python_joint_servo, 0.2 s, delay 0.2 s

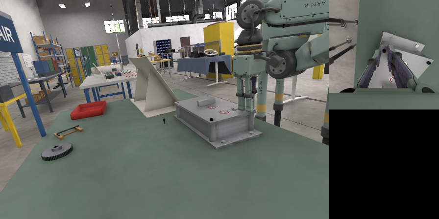R joints -73 111 68 133 60 91 -149, 539 -2 954, 0 0 -100, 100 -10 0, 18. Torso joints 615. Base. Camera 1068 248 1139, -60 -74 -30, -75 65 -12
arm.servo_j([-1.275, 1.931, 1.179, 2.314, 1.043, 1.592, -2.592])
arm.gripper.move(0.018)
torso.move(0.615)
base.move(0.000, 0.000, 0.000)

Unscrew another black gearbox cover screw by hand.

arm.servo_j([-1.223, 1.785, 1.120, 2.325, 1.097, 1.735, -1.786])
